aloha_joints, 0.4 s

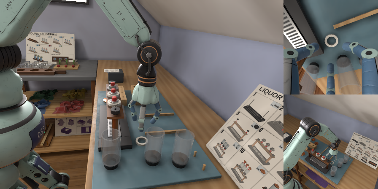R joints 15 29 103 3 42 33, 463 -127 105, -1 1 -100, 64 -77 -1, 60, tips 0 -38 147, 33 19 147, -33 19 147. Torso joints 284. Base. Camera 328 -634 449, 21 89 -41, 98 -20 7
[0.263, 0.500, 1.804, 0.056, 0.726, 0.576, 0.42, 0.000, -0.038, 0.147, 0.033, 0.019, 0.147, -0.033, 0.019, 0.147, 0.284, 0.000, 0.000, 0.000]

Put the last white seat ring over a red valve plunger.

[0.259, 0.610, 1.815, 0.063, 0.594, 0.568, 0.43, 0.000, -0.038, 0.147, 0.033, 0.019, 0.147, -0.033, 0.019, 0.147, 0.284, 0.000, 0.000, 0.000]
